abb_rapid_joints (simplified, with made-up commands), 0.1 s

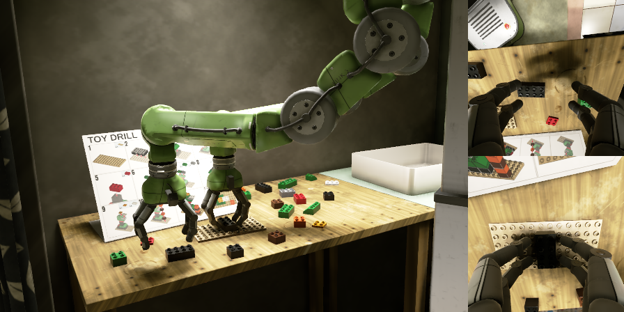R joints -34 8 37 37 149 98 -55, 470 64 28, 1 0 -100, -51 -86 0, 45, tips 18 -31 146, 18 30 146, -18 31 146, -18 -30 146. L joints 19 -25 59 58 152 106 6, 450 299 68, 11 -7 -99, 52 85 0, 80, tips 18 48 147, 18 -47 146, -18 -47 146, -18 48 146. Torso joints 829. Base. Camera -233 901 427, 61 -77 -20, -79 -62 -4
T_ROB_R: MoveAbsJ [-34.1,8.4,37.2,36.6,149.5,98.4,-55.3], v10, fine, tool0;
T_ROB_R: g_MoveTo 44.9;
T_ROB_R: Set_thumb [18.0,-30.7,146.2];
T_ROB_R: Set_index [18.4,30.2,146.4];
T_ROB_R: Set_middle [-18.4,30.6,146.0];
T_ROB_R: Set_ring [-18.4,-30.2,146.2];
T_ROB_L: MoveAbsJ [19.1,-24.6,58.5,58.2,152.2,105.8,6.1], v10, fine, tool0;
T_ROB_L: g_MoveTo 79.8;
T_ROB_L: Set_thumb [18.4,48.3,146.7];
T_ROB_L: Set_index [18.4,-47.5,146.5];
T_ROB_L: Set_middle [-18.4,-47.5,146.5];
T_ROB_L: Set_ring [-18.4,47.5,146.5];
Set_torso [829.5];
Set_base [0.0,0.0,0.0];

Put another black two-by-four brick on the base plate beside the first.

T_ROB_R: MoveAbsJ [-34.1,8.4,37.2,36.5,149.5,98.3,-55.3], v10, fine, tool0;
T_ROB_R: g_MoveTo 47.3;
T_ROB_R: Set_thumb [18.0,-31.8,146.1];
T_ROB_R: Set_index [18.4,31.6,146.3];
T_ROB_R: Set_middle [-18.4,32.1,145.9];
T_ROB_R: Set_ring [-18.4,-32.0,146.1];
T_ROB_L: g_MoveTo 80.2;
T_ROB_L: Set_thumb [18.4,48.4,146.7];
T_ROB_L: Set_index [18.4,-47.7,146.5];
T_ROB_L: Set_middle [-18.4,-47.7,146.5];
T_ROB_L: Set_ring [-18.4,47.7,146.5];
Set_base [0.2,0.1,0.0];
